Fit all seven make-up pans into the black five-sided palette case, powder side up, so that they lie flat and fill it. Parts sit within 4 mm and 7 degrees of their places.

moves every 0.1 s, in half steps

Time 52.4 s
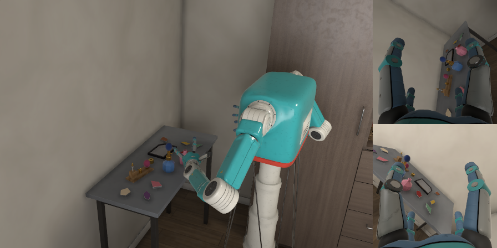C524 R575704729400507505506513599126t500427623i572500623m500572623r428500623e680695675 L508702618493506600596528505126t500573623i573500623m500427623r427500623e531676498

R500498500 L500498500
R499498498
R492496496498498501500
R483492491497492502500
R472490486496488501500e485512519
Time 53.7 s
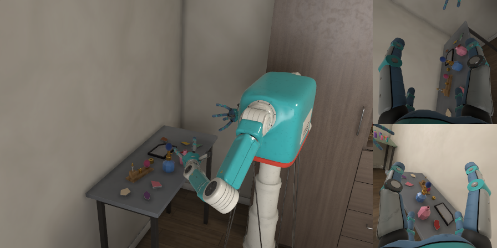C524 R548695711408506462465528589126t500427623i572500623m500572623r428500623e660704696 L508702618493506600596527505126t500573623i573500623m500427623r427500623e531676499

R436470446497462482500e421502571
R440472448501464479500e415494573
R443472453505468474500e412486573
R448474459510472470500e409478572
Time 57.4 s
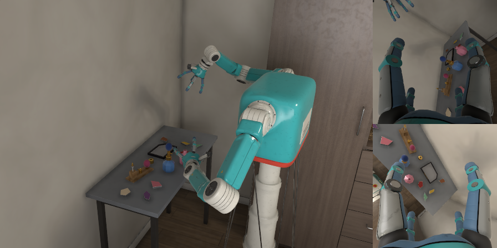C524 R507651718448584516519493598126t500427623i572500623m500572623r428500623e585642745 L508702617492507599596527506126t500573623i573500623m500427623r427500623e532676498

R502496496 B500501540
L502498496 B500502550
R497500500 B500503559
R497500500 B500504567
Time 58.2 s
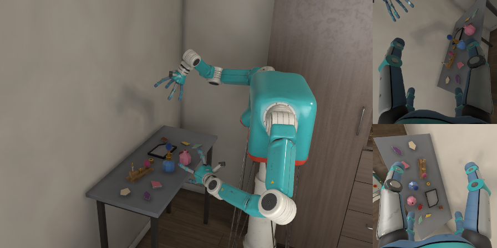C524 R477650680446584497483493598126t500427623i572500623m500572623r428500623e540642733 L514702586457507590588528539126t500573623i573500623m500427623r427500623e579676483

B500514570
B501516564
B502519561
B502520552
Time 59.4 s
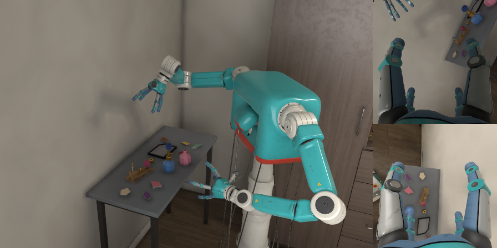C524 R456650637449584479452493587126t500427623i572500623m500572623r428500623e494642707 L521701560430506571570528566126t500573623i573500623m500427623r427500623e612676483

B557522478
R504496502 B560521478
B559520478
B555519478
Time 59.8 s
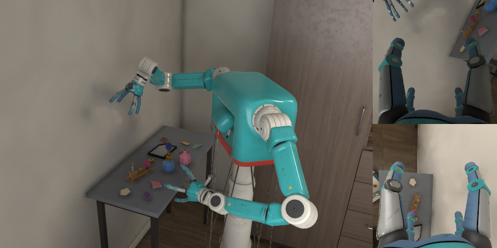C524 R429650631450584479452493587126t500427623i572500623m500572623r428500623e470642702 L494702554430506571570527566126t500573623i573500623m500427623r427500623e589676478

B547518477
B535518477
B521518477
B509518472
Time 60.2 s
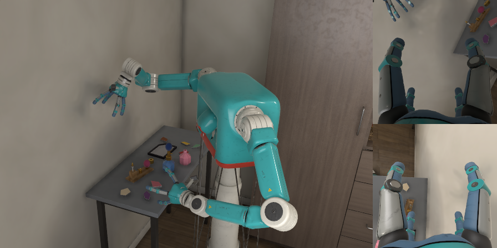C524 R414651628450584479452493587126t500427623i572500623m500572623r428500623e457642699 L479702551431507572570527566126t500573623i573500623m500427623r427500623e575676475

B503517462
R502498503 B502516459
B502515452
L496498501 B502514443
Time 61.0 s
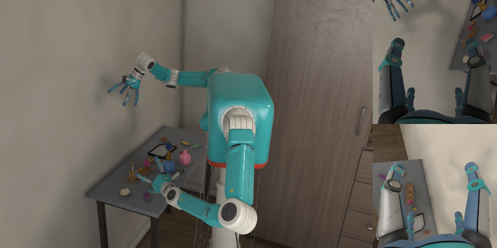C524 R425650661446584492476493597126t500427623i572500623m500572623r428500623e484643718 L468702570451507587584527546126t500573623i573500623m500427623r427500623e541676472

R500498497 L503498498
hold
hold
hold
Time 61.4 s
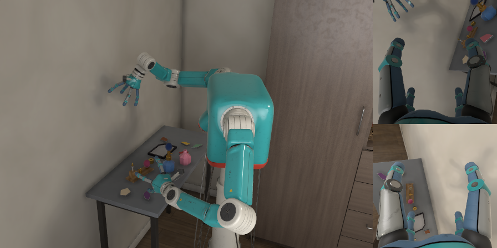C524 R425650661446584493476493597126t500427623i572500623m500572623r428500623e484643718 L468702570451506587585528546126t500573623i573500623m500427623r427500623e541676472

B500500500
R503502500 L503502500
R507510500e498526494 L506510501e496510498
R503522500e497542490 L502522499e492520496
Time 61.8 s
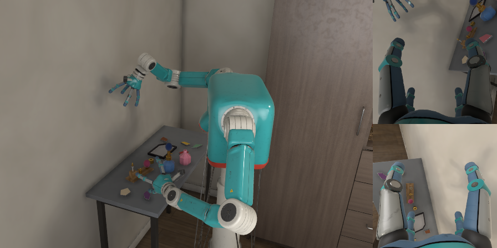C524 R426651661446584493476493597126t500427623i572500623m500572623r428500623e484645718 L469703570451506587585528546126t500573623i573500623m500427623r427500623e541677472

R494536499e497552490 L496534498e494530495
R497540500e497554490 L500540500e496536498
R504546499e500560493 L503546500e496540501
R504544499e501556494 L503546500e496540501
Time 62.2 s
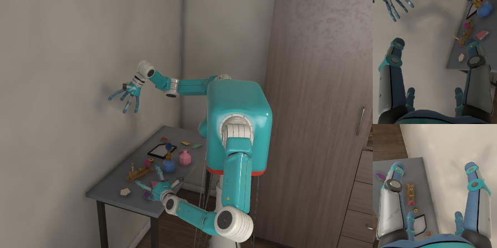C524 R425661661446584493476493597126t500427623i572500623m500572623r428500623e483657716 L468712570451506587585528546126t500573623i573500623m500427623r427500623e539684471

R500542500e499552496 L502542499e497538500
R500538500e498548494 L500538500e496538498
R503538500e498548494 L503538500e496538498
R503538500e498550494 L503538500e497540500
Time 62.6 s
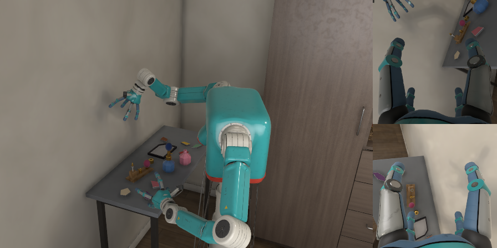C524 R425671661446584493476493597126t500427623i572500623m500572623r428500623e483668715 L468722570451506587585528546126t500573623i573500623m500427623r427500623e538693471

R502536499e498548494 L501536502e497538500
R502536499e498544494 L500534500e496536498
R500538500e499546496 L502538499e496536498
R501536502e498546494 L503538500e499538498
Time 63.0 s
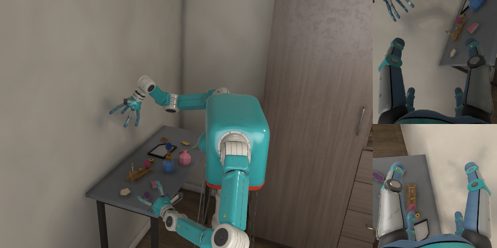C524 R425678661446584493476493597126t500427623i572500623m500572623r428500623e483678714 L468729570451506587585527546126t500573623i573500623m500427623r427500623e538701471

R503538500e498548494 L500538500e497538500
R503536500e496546495 L500534500e497538500
R500536500e496546495 L502536499e498538497
R502538499e495550494 L502540499e498540497
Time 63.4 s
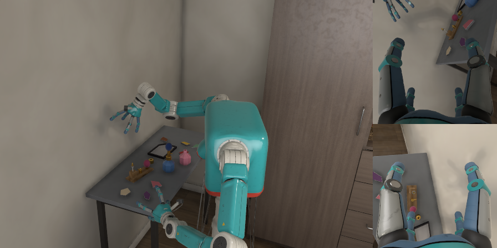C524 R425688661446584493476493597126t500427623i572500623m500572623r428500623e482688713 L468739570451506587585528546126t500573623i573500623m500427623r427500623e537709471

R502544499e497554492 L502544499e497542500
R503542500e498554494 L501540502e497540500
R502536503e498548494 L501536502e494538499
R501536502e497550492 L501536502e494536499
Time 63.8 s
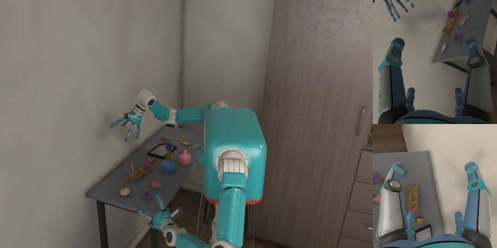C524 R425698661446584493476493597126t500427623i572500623m500572623r428500623e481700711 L468749570451506587584528546126t500573623i573500623m500427623r427500623e536718470

R502534499e494550489 L500534500e496536498
R502526499e490544487 L500528500e496534495
R503516500e490534487 L502516499e496524495
Re496522488 L503504500e498510497
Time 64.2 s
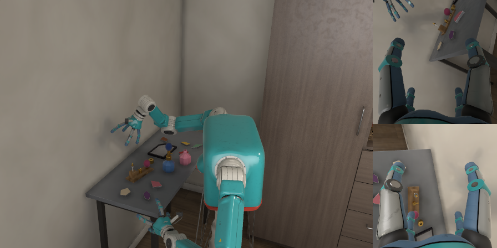C524 R425704661446584493476493597126t500427623i572500623m500572623r428500623e480709709 L468755570451506587585527546126t500573623i573500623m500427623r427500623e536725469

hold
hold
L500500500
L500500500
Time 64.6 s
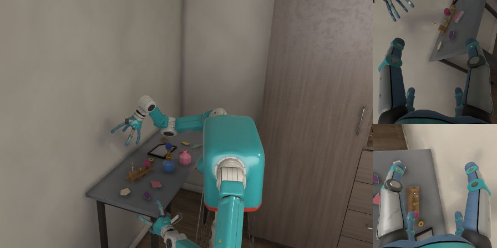C524 R425704661446584493476493597126t500427623i572500623m500572623r428500623e480710708 L468755570451506587584527546126t500573623i573500623m500427623r427500623e535725469

hold
Ri503500499r497500499
Ri510500495r490500495
Ri512500494r488500494
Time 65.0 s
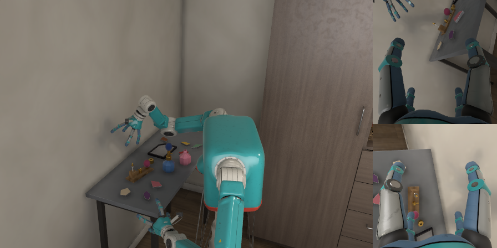C524 R425704661446584493476493597126t500427623i575500622m500572623r425500622e480710708 L468755570451506587584527546126t500573623i573500623m500427623r427500623e535725469

Ri518500489r482500489
Ri514500490r486500490
Ri511500492r489500492
Ri507500494r493500494
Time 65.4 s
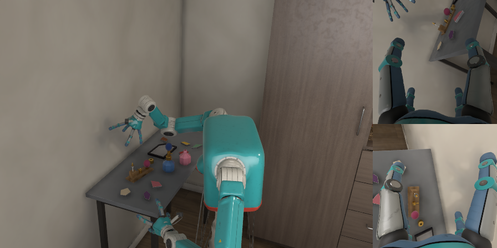C524 R425704661446584493476493597126t500427623i592500612m500572623r408500612e480710708 L468755570451506587584527546126t500573623i573500623m500427623r427500623e535725469

hold
hold
Re502480519
R500496500e505458539
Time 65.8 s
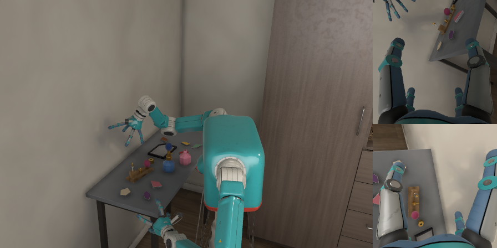C524 R425704661446584493476493597126t500427623i596500608m500572623r404500608e480709710 L468755570451506587584527546126t500573623i573500623m500427623r427500623e535725469

Re508444550
Re508442544
Re510440540
R502496499e513432540
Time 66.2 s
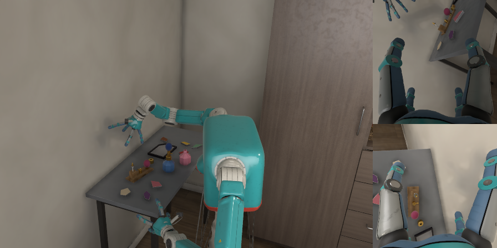C524 R425704661446584493476493597126t500427623i596500608m500572623r404500608e482696719 L468755570451506587584527546126t500573623i573500623m500427623r427500623e535725469

Re514430535
Re513440527
Re509464516
hold
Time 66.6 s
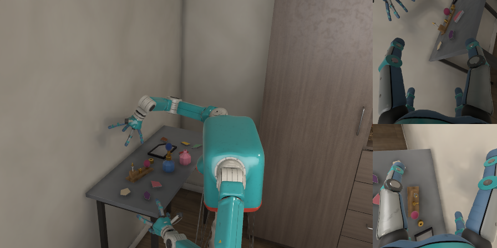C524 R425704661446584493476493597126t500427623i596500608m500572623r404500608e484684725 L468755570451506587584527546126t500573623i573500623m500427623r427500623e535725469

hold
hold
hold
R502504496502498499500t500506500m500494500
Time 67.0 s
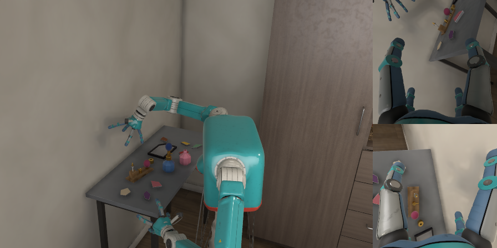C524 R425704661446584493476493597126t500427623i596500608m500572623r404500608e484684725 L468755570451506587584527546126t500573623i573500623m500427623r427500623e535725469

R501512492504496495500t500512500m500488500
R501522484506494491500t500512500
R503530480507490490500t500510499m500490499
R503538478507488487500t500507500m500490500
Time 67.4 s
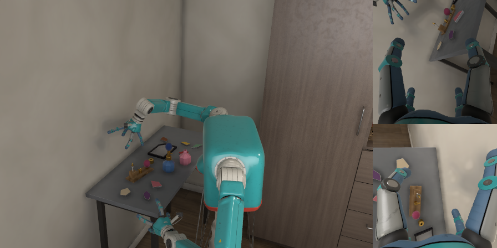C524 R425708658451587493472492596109t500439623i596500608m500561624r404500608e482685722 L468755570451506587584527546126t500573623i573500623m500427623r427500623e535725469

R502542476509490486500t500505500m500489500
R502546476509488486500t500505500m500488500
R502546476506488485500t500506500m500489500
R503546478506488485500t500507500m500489500
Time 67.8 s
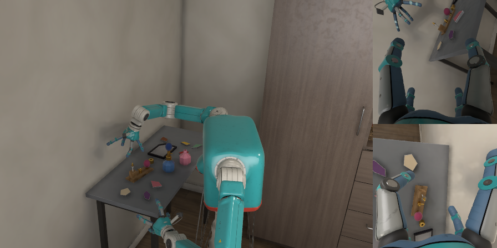C524 R426720653463593495461490592087t500447623i596500608m500547623r404500608e479689716 L468755570451506587584527546126t500573623i573500623m500427623r427500623e535725469

R502546476506488485500t500508500m500494500
R502548476506488485500t500508500m500495500
R502548476506488485500t500508500m500495500
R503548478506488488500t500508500m500496500e489512473
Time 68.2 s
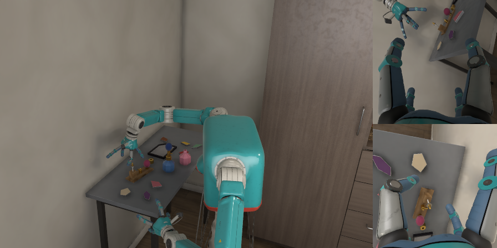C524 R426731648474597496452490587071t500456623i596500608m500540623r404500608e476693710 L468755570451506587584527546126t500573623i573500623m500427623r427500623e535725469

R503546478505488486500t500505500
R503546478505488486500t500502499m500496499
R502550476505488486500t500506499i498500502m500489498r502500502
R500550477505488486500t500501500i501500500m500500499r499500500
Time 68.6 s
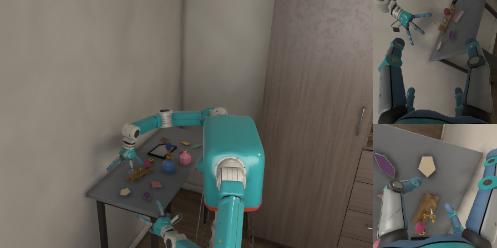C524 R426742643484599498443493582060t500462623i596500608m500535623r404500608e474697703 L468755570451506587584527546126t500573623i573500623m500427623r427500623e535725469

R501550479502488486500m500503500
R503550478502488486500
R504550479503488488500m500503501
R502542483503490490500
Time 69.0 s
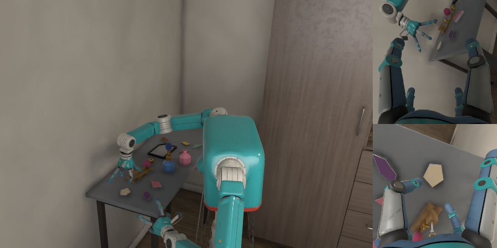C524 R427754638495600499435498576062t500462623i596500609m500537623r404500609e473702695 L468755570451506587584527546126t500573623i573500623m500427623r427500623e535725469

R500534487501494492500
R503524490501496494500
R502514493502496496500
hold
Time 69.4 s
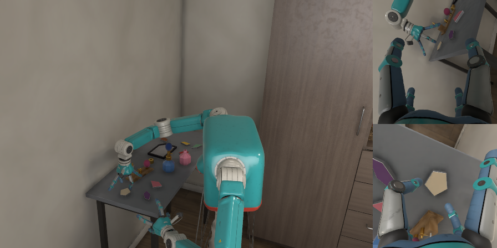C524 R427760636500600500432500574062t500462623i595500609m500538623r405500609e472704691 L468755570451506587584527546126t500573623i573500623m500427623r427500623e535725469

hold
hold
hold
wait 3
R497512500
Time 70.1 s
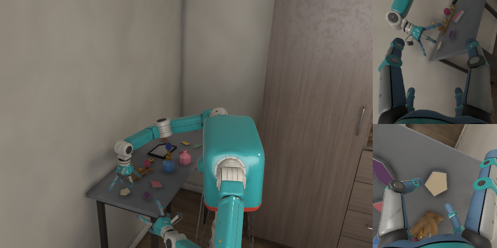C524 R427760636500600500432500574062t500462623i595500609m500538623r405500609e472704691 L468755570451506587584527546126t500573623i573500623m500427623r427500623e535725469

R494526499
R497532500
R498530501
R500524500
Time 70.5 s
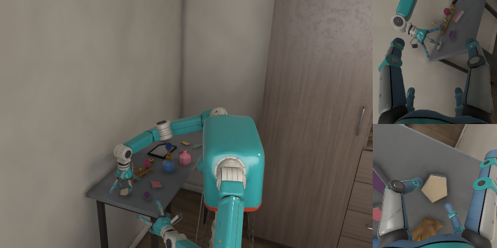C524 R426767636501600500432500574062t500462623i595500609m500538623r405500609e473707689 L468755570451506587584527546126t500573623i573500623m500427623r427500623e535725469

R500516500500500500500t500504500i501500499m500496500r499500499
R502510499t500505500m500495500
R502506499t500505500m500495500
Rt500505500m500495500
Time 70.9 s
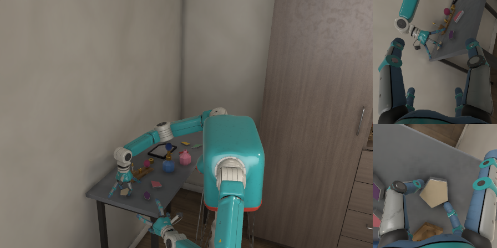C524 R426770635501600500432500574054t500467623i595500610m500534623r405500610e473709688 L468755570451506587584527546126t500573623i573500623m500427623r427500623e535725469

R501498502t500505500m500495500
Rt500505500m500495500
Rt500501500m500499500
Rt500504499i500500499m500493498r500500499
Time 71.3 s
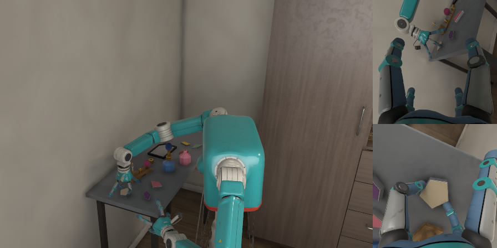C524 R426770636501600500432500574049t500470624i595500610m500532624r405500610e473709688 L468755570451506587584527546126t500573623i573500623m500427623r427500623e535725469

Ri498500502r502500502
Rt500505499i497500503m500492498r503500503
R500486500i497500502r503500502
R501472502500502500500t500505498
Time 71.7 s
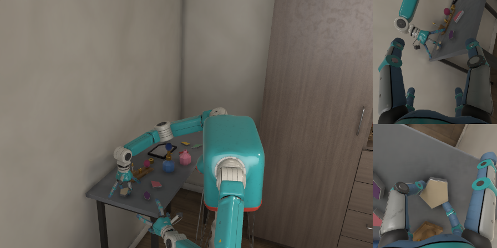C524 R425768636501600500432500574047t500470624i591500613m500530623r409500613e473709688 L468755570451506587584527546126t500573623i573500623m500427623r427500623e535725469

R504456515500506500500i498500501r502500501
R508444530500512500500i496500503r504500503e498472537
R508430547500520500500i495500503r505500503e502468552
R512422559500524500500e506466561
